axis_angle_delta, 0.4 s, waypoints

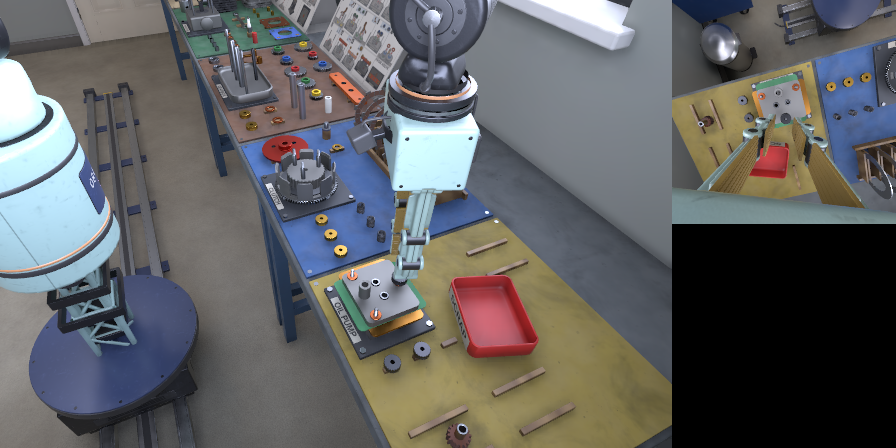R 602 -601 126, 0 0 -100, 38 93 0, 35. Camera 344 -944 584, 29 66 -69, 92 -40 0

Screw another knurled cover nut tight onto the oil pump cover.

position: -0.4 -3.0 0.0; rotation: 0.00 0.00 1.00 35.1
